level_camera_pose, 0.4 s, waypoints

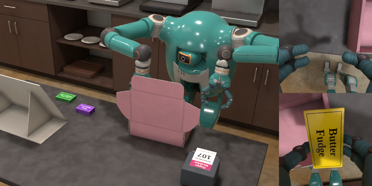R 19 782 1350, -1 100 1, -84 -1 55, 49, tips 0 -32 145, 12 34 147, -12 35 146. L 336 772 1296, -13 96 -24, -93 -3 37, 53, tips 0 36 132, 12 -34 134, -12 -34 134. Base. Camera 910, 1 48 88, 100 -1 0
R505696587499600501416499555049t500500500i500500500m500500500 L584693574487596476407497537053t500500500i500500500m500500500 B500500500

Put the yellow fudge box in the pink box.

R520695582499600500407499536034t500510498i500489498m500496500
